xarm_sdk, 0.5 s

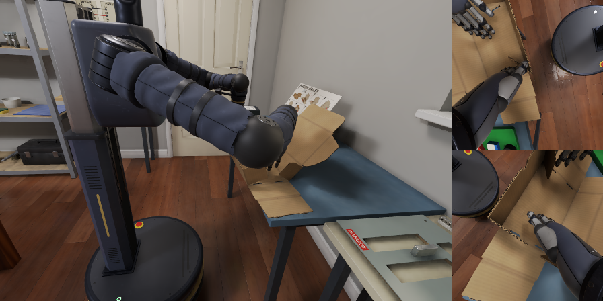R 489 -153 784, 2 -49 -87, -1 87 -49, 30, tips 56 104 74, 27 143 97, 4 154 101, -18 145 97, -40 123 85. L 382 160 846, -26 60 -75, -30 69 66, 28, tips 55 -104 74, 25 -140 101, 4 -154 101, -18 -145 98, -40 -123 85. Base. Camera 209 -732 1182, 17 88 -44, 98 -16 6
right.set_servo_cartesian([489.0, -152.6, 784.0, -150.9, 0.6, -179.1])
right.set_gripper_position(262)
right.move_thumb(55.5, 103.9, 74.4)
right.move_index(26.8, 143.4, 96.9)
right.move_middle(4.4, 153.5, 101.4)
right.move_ring(-17.6, 145.3, 96.9)
right.move_little(-40.2, 123.2, 85.1)
left.set_servo_cartesian([381.8, 160.3, 846.2, 138.9, 0.2, -156.5])
left.set_gripper_position(252)
left.move_thumb(55.3, -103.7, 74.4)
left.move_index(25.2, -140.1, 101.3)
left.move_middle(3.9, -154.1, 100.9)
left.move_ring(-17.7, -145.3, 97.5)
left.move_little(-40.3, -122.9, 85.0)
base.move(0.0, 0.0, 0.0)

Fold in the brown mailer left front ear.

right.set_servo_cartesian([488.5, -159.8, 773.9, -146.1, -0.2, -179.9])
right.set_gripper_position(129)
right.move_index(26.1, 143.5, 96.9)
right.move_middle(0.3, 136.3, 116.7)
right.move_ring(-17.9, 144.8, 97.3)
right.move_little(-40.2, 123.4, 85.3)
left.set_servo_cartesian([371.4, 142.0, 861.6, 136.2, 0.3, -161.2])
left.set_gripper_position(265)
left.move_thumb(54.8, -103.8, 74.6)
left.move_index(28.6, -145.8, 92.3)
left.move_middle(4.1, -153.2, 101.6)
left.move_ring(-17.6, -145.5, 97.6)
